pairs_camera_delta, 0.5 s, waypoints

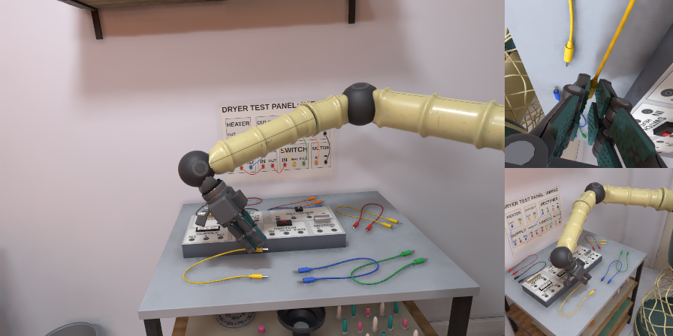R 5 183 813, 59 79 19, 11 -31 95, 10. Camera 499, -6 -95 -30

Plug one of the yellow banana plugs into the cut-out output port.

position x=-3 y=-35 z=+15 rotation rx=+0.9 ry=-4.5 rz=+9.9 grip=-10
